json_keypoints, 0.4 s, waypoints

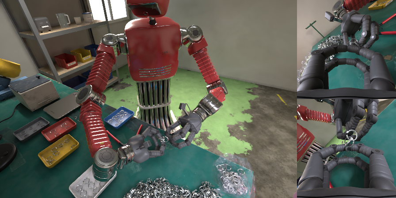R 599 -85 728, -48 82 -31, 79 25 -56, 0, tips 18 -5 131, 18 8 131, -18 5 130, -18 -5 130. L 642 -57 749, 43 -86 -28, -83 -25 -50, 0, tips 18 7 131, 18 -4 130, -18 -5 129, -18 5 129. Camera 979 -168 1207, -81 10 -58, 17 98 -6
{"right": {"points": [656.6, -183.8, 765.1, 591.1, -87.8, 733.3, 606.9, -82.8, 722.1], "thumb": [18.4, -5.3, 130.6], "index": [18.4, 7.9, 130.7], "middle": [-18.4, 4.7, 130.3], "ring": [-18.4, -4.8, 130.5]}, "left": {"points": [590.4, 46.4, 781.8, 633.9, -59.2, 743.6, 650.4, -54.1, 753.6], "thumb": [18.3, 6.5, 130.7], "index": [18.4, -4.3, 129.6], "middle": [-18.4, -4.9, 129.5], "ring": [-18.4, 5.0, 129.2]}}

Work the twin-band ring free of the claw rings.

{"right": {"points": [656.7, -184.3, 765.1, 591.7, -88.1, 733.3, 607.5, -83.1, 722.2], "thumb": [18.4, 11.5, 117.2], "index": [18.4, -19.1, 106.5], "middle": [-18.4, -23.4, 105.9], "ring": [-18.4, 23.5, 106.0]}, "left": {"points": [596.7, 46.8, 781.6, 640.2, -58.8, 743.3, 656.7, -53.7, 753.3], "thumb": [18.2, -4.4, 122.8], "index": [18.4, 11.7, 118.6], "middle": [-18.4, 11.1, 119.1], "ring": [-18.4, -11.1, 118.8]}}
